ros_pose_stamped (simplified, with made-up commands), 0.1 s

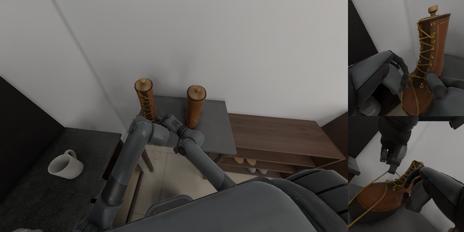R 525 -52 105, 64 43 -64, 56 32 77, 3, tips 17 32 107, 25 60 109, 6 44 75, -13 40 67. L 523 28 129, 49 -10 -87, -62 -74 -26, 0, tips 17 -39 108, 24 -50 109, 6 -45 65, -13 -42 58. Base. Camera 125 -21 630, 62 -17 -76, -27 -96 0
right_pose: {position: {x: 0.5246, y: -0.0522, z: 0.1054}, orientation: {x: 0.444, y: 0.790, z: 0.378, w: 0.191}}
right_gripper: {position: 0.0030}
right_thumb: {thumb_x: 0.0174, thumb_y: 0.0323, thumb_z: 0.1074}
right_index: {index_x: 0.0251, index_y: 0.0599, index_z: 0.1089}
right_middle: {middle_x: 0.0056, middle_y: 0.0436, middle_z: 0.0748}
right_ring: {ring_x: -0.0131, ring_y: 0.0400, ring_z: 0.0667}
left_pose: {position: {x: 0.5225, y: 0.0279, z: 0.1290}, orientation: {x: -0.898, y: 0.356, z: -0.253, w: 0.047}}
left_gripper: {position: 0.0000}
left_thumb: {thumb_x: 0.0174, thumb_y: -0.0394, thumb_z: 0.1078}
left_index: {index_x: 0.0242, index_y: -0.0498, index_z: 0.1091}
left_middle: {middle_x: 0.0056, middle_y: -0.0448, middle_z: 0.0653}
left_ring: {ring_x: -0.0135, ring_y: -0.0424, ring_z: 0.0578}
base: {forward: 0.0000, left: 0.0000, turn_left: 0.000}

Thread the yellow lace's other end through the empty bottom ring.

right_pose: {position: {x: 0.5255, y: -0.0517, z: 0.1050}, orientation: {x: 0.444, y: 0.790, z: 0.377, w: 0.191}}
right_gripper: {position: 0.0032}
right_thumb: {thumb_x: 0.0170, thumb_y: 0.0323, thumb_z: 0.1076}
right_index: {index_x: 0.0252, index_y: 0.0592, index_z: 0.1090}
right_middle: {middle_x: 0.0056, middle_y: 0.0436, middle_z: 0.0749}
right_ring: {ring_x: -0.0133, ring_y: 0.0400, ring_z: 0.0664}
left_pose: {position: {x: 0.5259, y: 0.0276, z: 0.1278}, orientation: {x: -0.900, y: 0.355, z: -0.250, w: 0.045}}
left_thumb: {thumb_x: 0.0183, thumb_y: -0.0427, thumb_z: 0.1063}
left_index: {index_x: 0.0242, index_y: -0.0459, index_z: 0.1067}
left_middle: {middle_x: 0.0056, middle_y: -0.0449, middle_z: 0.0653}
left_ring: {ring_x: -0.0133, ring_y: -0.0418, ring_z: 0.0578}
